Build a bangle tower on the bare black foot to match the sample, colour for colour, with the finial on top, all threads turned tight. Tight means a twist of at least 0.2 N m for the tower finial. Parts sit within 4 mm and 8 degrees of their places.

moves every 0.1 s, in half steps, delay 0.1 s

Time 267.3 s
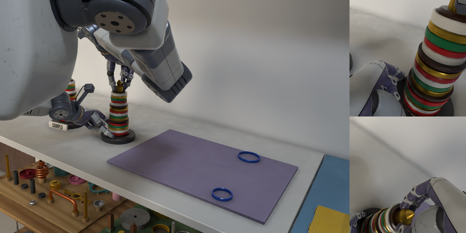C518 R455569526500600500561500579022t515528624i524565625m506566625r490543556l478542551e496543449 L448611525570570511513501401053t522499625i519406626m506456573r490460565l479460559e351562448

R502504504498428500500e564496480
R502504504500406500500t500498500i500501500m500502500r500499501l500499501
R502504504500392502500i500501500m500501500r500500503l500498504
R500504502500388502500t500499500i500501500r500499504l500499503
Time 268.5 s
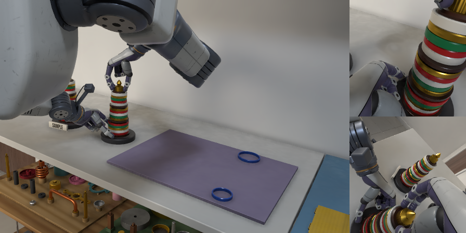C518 R455570526501600500401501516030t515524624i524569625m506570625r490542563l479540558e509530452 L448611525570570511513501401053t522498625i519406626m506456573r490460565l479460559e352562448

R500502504500404502500r500499501
R500502504500420500500r500499501l500500501
R500502504500440500500r500500502
R502502504500466498500r500500502l500499501
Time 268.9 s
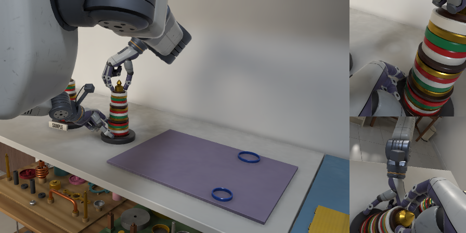C518 R455570526499600501408500462031t515524624i524570625m506570625r490541565l478540559e490518461 L448611525570570511513502401053t522499625i519406626m506456573r490460565l479460559e352562448

Rr500499501
hold
R502504504498500500500
Rl501500500
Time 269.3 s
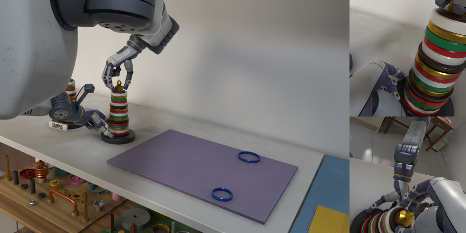C518 R455569526500600501410500456031t515524624i524570625m506570625r490540566l478539559e487516462 L448611525570570511513502401053t522498625i519406626m506456573r490460565l479460559e352562448

R499504506
hold
hold
hold
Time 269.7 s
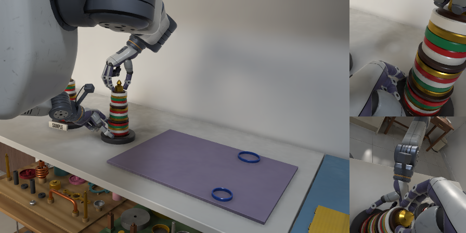C518 R455570526500600500410500456031t515524624i524570625m506570625r490540566l479539559e485515462 L448611525570570511513502401053t522498625i519406626m506456573r490460565l479460559e352562448

Rt500504500i500496500m500496500
hold
Rt500504500m500496500
Rt501500500m500499500
Rt500504499i499500500m500499500
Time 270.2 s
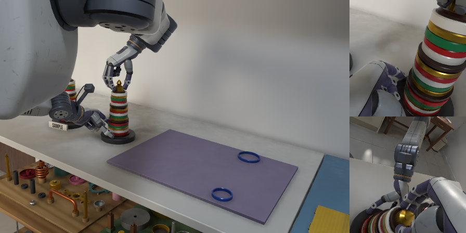C518 R455570526500600500410500456025t515526624i524566625m506566625r490540566l479539559e485515462 L448611525570570511513502401053t522498625i519406626m506456573r490460565l479460559e352562448

Rt501509498i499497500m500497499r500501498l500500498
Rt501514496i499495499m500495498r500500497
Rr500500497l501500497
Rt501514497i500495499m500495499r500500497
Rr500500497l501501497
